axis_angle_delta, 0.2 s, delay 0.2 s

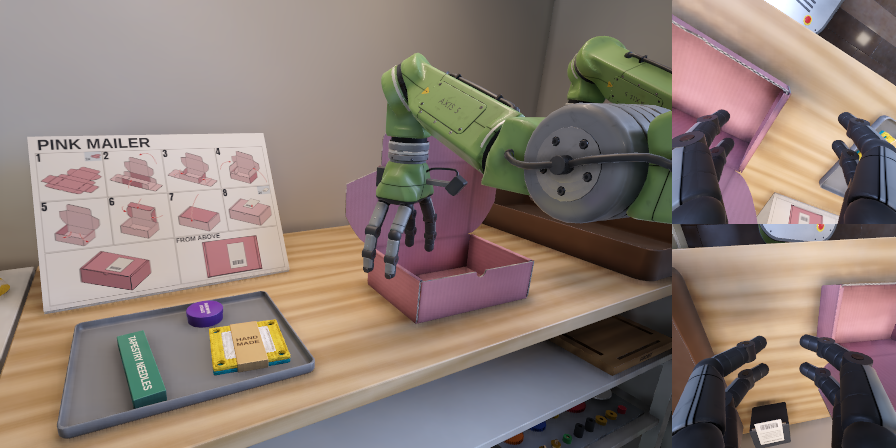R 542 -156 168, 6 13 -99, -7 99 13, 36, tips 18 -27 147, 18 26 146, -18 26 147, -18 -27 146. L 480 214 110, 0 -1 -100, -56 83 -1, 121, tips 19 68 146, 18 -69 146, -18 -69 146, -18 68 147. Base. Camera -78 540 353, 89 -34 -29, -35 -94 3

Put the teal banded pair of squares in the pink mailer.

right position: 0.0 0.0 0.0; gripper: 3.6; thumb: 0.0 0.0 0.0; index: 0.0 0.0 0.0; middle: 0.0 -0.1 0.0; ring: 0.0 0.0 0.0
left position: -0.4 6.3 -0.1; rotation: 0.02 0.01 1.00 13.6; gripper: 12.1; thumb: 0.0 0.0 0.0; index: 0.0 0.0 0.0; middle: 0.0 0.0 0.0; ring: 0.0 0.0 0.0
base: 0.0 0.0 0.0
